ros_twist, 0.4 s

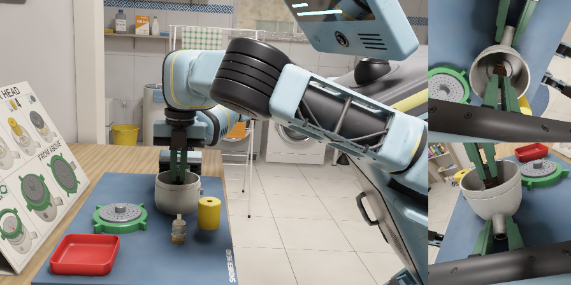R 533 -79 878, -10 90 -42, 99 11 0, 21. L 525 -9 940, 0 0 -100, -99 -10 0, 7. Base. Camera 403 846 1254, 5 -96 -26, -100 -7 6

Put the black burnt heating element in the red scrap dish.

right_twist: {linear: {x: 0.000, y: 0.000, z: 0.000}, angular: {x: 0.00, y: 0.00, z: 0.00}}
right_gripper: {position: 0.000}
left_twist: {linear: {x: 0.000, y: 0.000, z: 0.027}, angular: {x: 0.00, y: 0.00, z: 0.00}}
left_gripper: {position: 0.000}
cmd_vel: {linear: {x: 0.000, y: 0.000}, angular: {z: 0.000}}
